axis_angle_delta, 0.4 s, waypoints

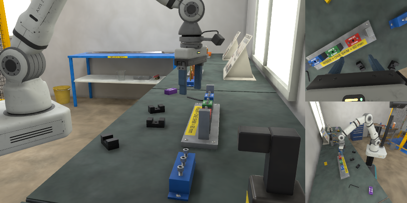R 405 -436 145, 0 0 -100, -98 -18 0, 76. Base. Camera -192 -951 323, 63 73 -27, 75 -66 -2

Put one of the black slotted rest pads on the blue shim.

position: -1.9 5.4 -3.2; rotation: 0.00 0.00 -1.00 28.8
base: 0.0 0.0 0.0
